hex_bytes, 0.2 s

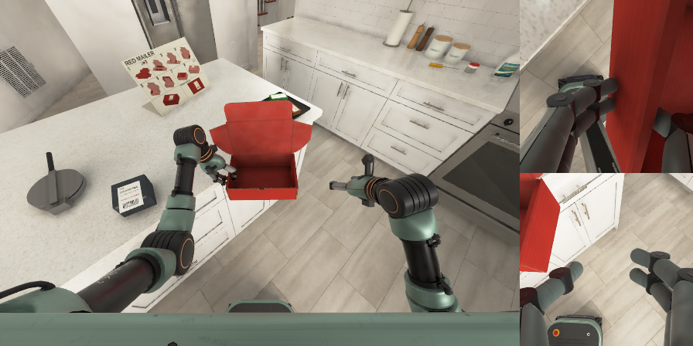R 264 487 341, -5 76 65, 100 0 7, 49, tips 0 -33 145, 12 33 147, -12 33 147. L -124 604 433, 36 93 -1, 93 -36 -2, 5, tips 0 26 144, 12 4 145, -12 4 145. Base. Head 0 52. Camera 669, 0 79 62, 100 0 0

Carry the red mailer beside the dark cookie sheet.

8018058058008008009C7800800800800800800800800800804803803800800800FFF80080080080080080080080080091C57491C800800
